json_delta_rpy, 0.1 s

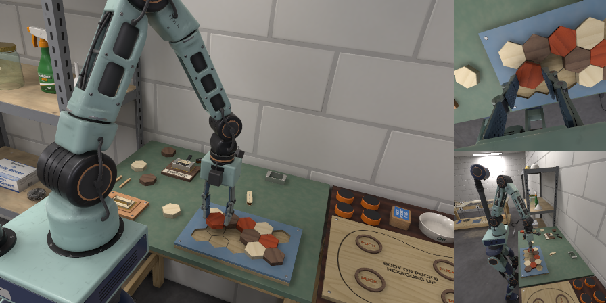R 325 -184 56, 0 1 -100, 0 -100 -1, 51. Base. Camera -383 -426 657, 84 27 -47, 35 -93 8

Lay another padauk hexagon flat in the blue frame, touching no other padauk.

{"arm": {"position": {"x": 0.2, "y": 0.6, "z": -1.6}, "grip": 0.30}}
